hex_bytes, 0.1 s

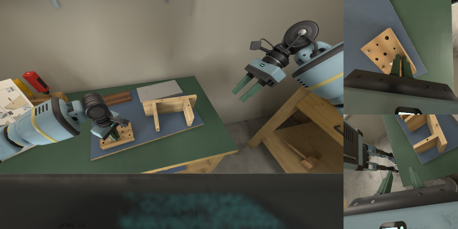R 246 308 354, -56 79 -24, -11 22 97, 45. L -258 520 300, 0 100 0, -42 0 -91, 6. Base. Head 0 50. Camera 583, 0 77 64, 100 0 0

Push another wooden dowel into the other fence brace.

80080080080080080098283B7C47418077EE839FF0800800800800800
